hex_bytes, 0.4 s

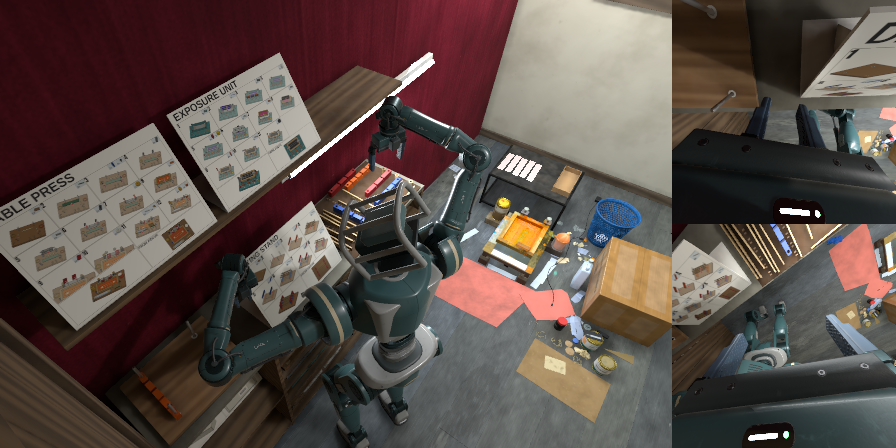R 162 932 1136, 0 100 0, 84 0 54, 110. L -328 1218 758, -4 100 1, 80 2 60, 36. Base. Camera 1430, -1 74 67, 100 1 0

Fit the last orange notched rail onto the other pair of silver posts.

80080080080080080000081B8D37B0807805826AC5800800800
